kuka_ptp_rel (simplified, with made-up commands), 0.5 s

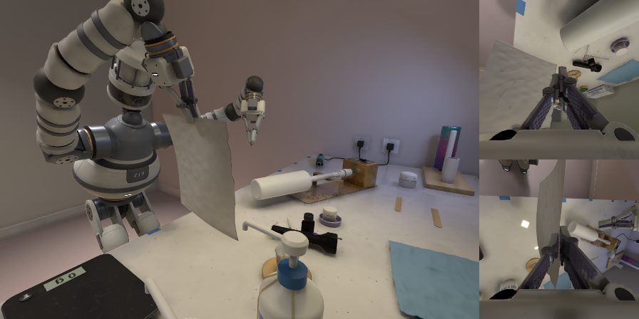R joints 152 14 85 39 -41 -106 40, 487 -68 314, -8 49 -87, 2 87 49, 1. L joints 147 52 87 89 -59 -77 -19, 500 180 228, 29 -50 -81, 86 50 0, 0. Torso joints 347. Camera 915 -441 337, -58 78 -23, 80 60 1

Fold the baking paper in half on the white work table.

R: PTP_REL {A1 0.03, A2 -5.53, A3 -0.52, A4 -9.57, A5 -0.42, A6 -4.12, A7 -3.49}
R: GRIP(0.0)
L: PTP_REL {A1 -0.02, A2 0.03, A3 0.00, A4 -0.04, A5 0.02, A6 -0.01, A7 -0.07}
